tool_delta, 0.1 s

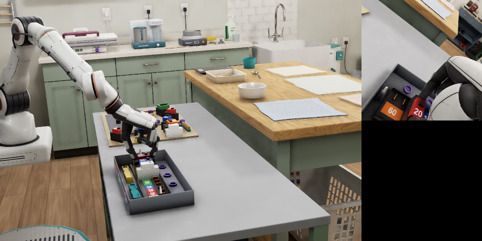R -154 528 1463, 1 100 2, 97 -2 25, 20, tips 22 39 176, 22 97 178, 9 64 89, -15 61 79, -31 59 72. Base. Camera 605, -1 27 96, 100 5 0

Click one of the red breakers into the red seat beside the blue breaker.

R501500500500500500485t501513497i502488498m500500500r500500500l501500500 B500500500
